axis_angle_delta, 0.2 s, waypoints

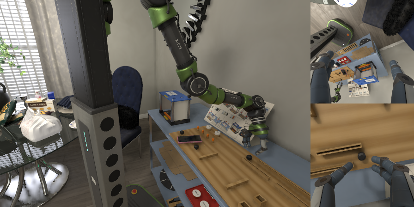R 451 -546 83, 3 7 -100, 50 86 7, 43, tips 0 -31 145, 12 30 146, -12 29 146. L 241 561 392, 16 -29 -94, 88 48 0, 126, tips 0 75 145, 12 -74 147, -12 -74 147. Base. Camera -368 -670 582, 65 67 -34, 71 -70 -2

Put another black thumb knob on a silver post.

right position: -0.1 -0.1 -1.3; rotation: -0.11 0.03 0.99 4.7; thumb: 0.0 0.0 0.0; index: 0.0 0.0 0.0; middle: 0.0 0.0 0.0
left position: 0.0 0.0 0.0; rotation: -0.21 0.27 -0.94 0.7
base: 0.0 0.0 0.0
